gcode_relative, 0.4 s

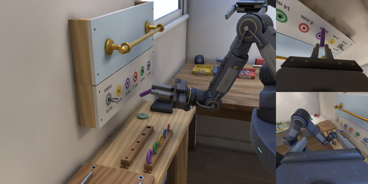R 223 -210 458, 53 77 -35, 82 -58 -2, 110. L 563 -48 211, 98 0 19, 9 87 -48, 19. Camera 519 1079 638, 9 -93 -36, -100 -9 -3

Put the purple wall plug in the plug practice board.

T2 G91 G1 X-0.4 Y8.6 Z11.3 A-10.8 B-11.1 C7.3 S0.0
